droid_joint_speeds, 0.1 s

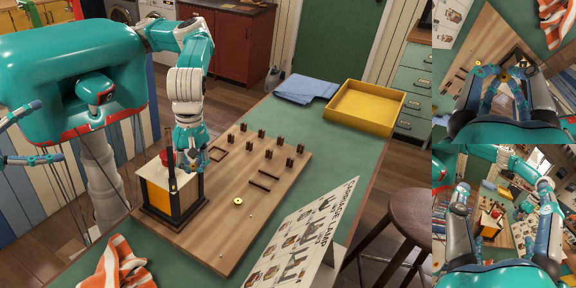R joints 35 45 5 103 128 -80 62, 416 -215 1273, -4 100 -7, 97 2 -26, 126, tips 0 -73 123, 72 0 123, 0 72 123, -72 0 123. L joints 106 19 -89 47 -70 88 -32, 565 44 1138, 3 2 -100, 18 -98 -2, 18, tips 0 16 122, 16 0 123, 0 -16 123, -16 0 123. Torso joints 530. Camera 1014 -299 1628, -59 54 -60, 67 74 2

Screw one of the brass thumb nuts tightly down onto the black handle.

[0.00, 0.00, 0.00, 0.00, 0.00, 0.00, 0.00, 0.00, 0.000, 0.000, 0.000, 0.000, 0.000, 0.000, 0.000, 0.000, 0.000, 0.000, 0.000, 0.000, 0.11, -0.03, -0.06, 0.06, 0.15, 0.08, 1.50, 0.97, 0.000, 0.000, 0.000, 0.000, 0.000, 0.000, 0.000, 0.000, 0.000, 0.000, 0.000, 0.000, 0.000]
